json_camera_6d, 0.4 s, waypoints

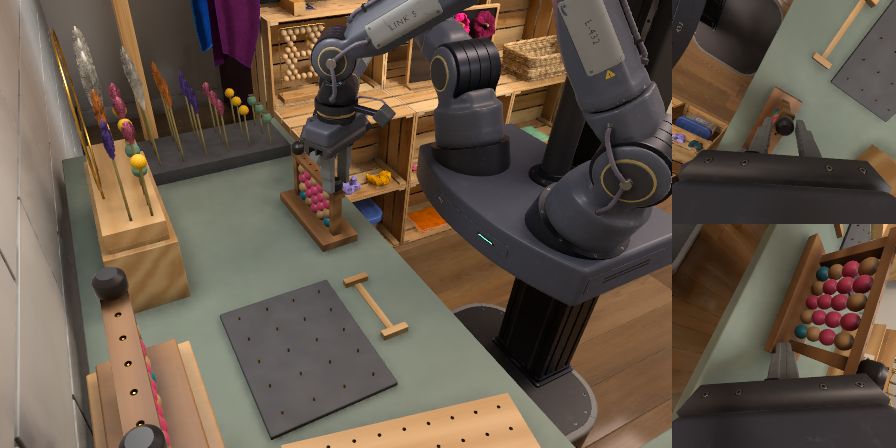R -58 -93 1087, -29 95 -10, -27 -19 -94, 0. L 0 -77 897, 0 80 60, -59 48 -65, 33. Base. Camera 612, 1 -80 -60
{"right": {"position": [-0.058, -0.093, 1.087], "rotation": [0.917, 0.248, -0.312, -0.271, -0.187, -0.944], "gripper": 0.000}, "left": {"position": [0.000, -0.077, 0.897], "rotation": [0.806, 0.355, -0.473, -0.591, 0.480, -0.648], "gripper": 0.033}, "base": [0.000, 0.000, 0.000]}

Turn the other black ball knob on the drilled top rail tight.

{"right": {"position": [-0.059, -0.090, 1.090], "rotation": [0.914, 0.248, -0.322, -0.286, -0.173, -0.943], "gripper": 0.000}, "left": {"position": [0.000, -0.077, 0.897], "rotation": [0.804, 0.358, -0.475, -0.594, 0.477, -0.647], "gripper": 0.022}, "base": [0.000, 0.000, 0.000]}
